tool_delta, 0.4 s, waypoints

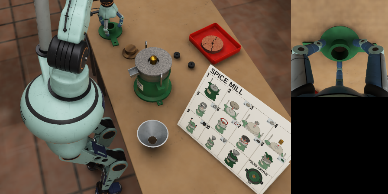R -173 1246 1311, 0 100 0, 18 0 98, 78, tips 0 -47 146, 40 23 147, -41 23 146. Base. Camera 1275, 0 82 58, 100 0 0

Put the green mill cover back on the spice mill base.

R500500500500500500473t500515500i487493500m512493500 B500500500
